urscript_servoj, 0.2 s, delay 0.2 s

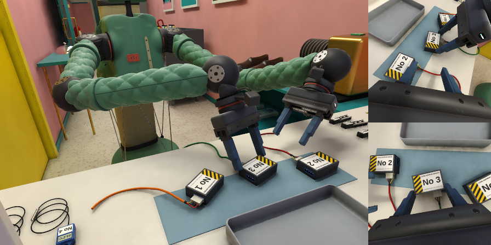R joints 80 21 -69 66 -123 77 -145, 1082 -86 33, 47 6 -88, 13 -99 0, 74. L joints 72 5 -24 42 68 -91 117, 1094 37 62, 8 -70 -71, -99 -11 0, 60. Torso joints 430. Camera 1402 -429 343, -80 43 -42, 50 86 -5
servoj([1.3913, 0.3601, -1.2066, 1.1527, -2.1398, 1.3514, -2.5320]) # right
rq_move(84) # right
servoj([1.2511, 0.0880, -0.4207, 0.7388, 1.1848, -1.5863, 2.0428]) # left
rq_move(117) # left
set_torso([0.430])

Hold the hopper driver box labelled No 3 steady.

servoj([1.3915, 0.3598, -1.2063, 1.1514, -2.1388, 1.3518, -2.5330]) # right
rq_move(53) # right
